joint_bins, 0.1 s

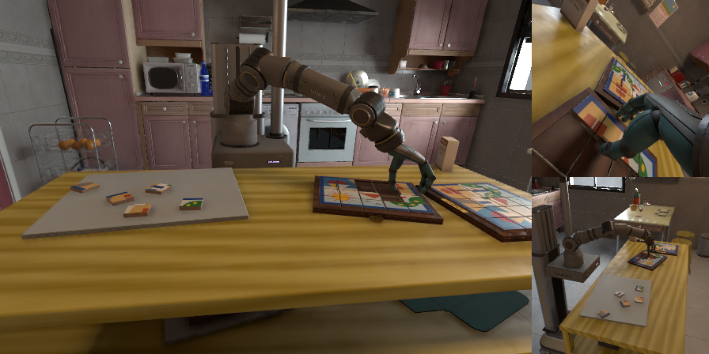R joints -6 62 48 65 -19 33 -38, 530 387 848, 4 6 -100, 30 95 7, 49, tips 12 8 104, 18 70 105, 3 70 105. Torso joints 490. Base. Camera 1123 -36 1095, -93 12 -33, 12 99 2

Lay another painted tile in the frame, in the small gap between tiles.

134 124 131 132 130 131 124 158 128 128 128 128 128 128 128 128 128 128 128 128 128
